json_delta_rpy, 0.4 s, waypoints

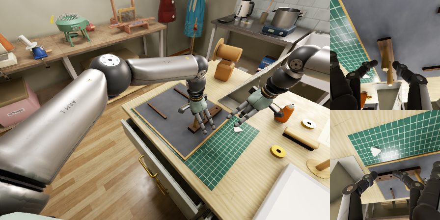R 639 -301 175, 16 14 -98, -65 76 0, 34, tips 0 -27 145, 23 102 129, 0 25 147, -23 101 131. L 636 -83 121, 11 -18 -98, 84 55 0, 34, tips 0 27 145, 23 -102 129, 0 -25 147, -23 -103 129. Base. Head 8 46. Camera 137 9 672, 68 10 -72, 14 -99 0

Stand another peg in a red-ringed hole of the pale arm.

{"right": {"position": {"x": -0.1, "y": -0.3, "z": 0.1}, "thumb": {"thumb_x": 0.0, "thumb_y": -0.3, "thumb_z": 0.2}, "index": {"index_x": 0.0, "index_y": -0.3, "index_z": 0.5}, "middle": {"middle_x": 0.0, "middle_y": 0.1, "middle_z": 0.0}, "ring": {"ring_x": 0.0, "ring_y": 2.0, "ring_z": -1.9}}, "left": {"position": {"x": 0.7, "y": 0.7, "z": -0.1}, "rotation": {"roll": 0.0, "pitch": -0.1, "yaw": 0.0}, "grip": 0.21, "thumb": {"thumb_x": 0.0, "thumb_y": -4.5, "thumb_z": 0.0}, "index": {"index_x": 0.0, "index_y": -0.2, "index_z": 0.1}, "middle": {"middle_x": 0.0, "middle_y": 5.0, "middle_z": 0.0}, "ring": {"ring_x": 0.0, "ring_y": -0.4, "ring_z": -0.4}}}
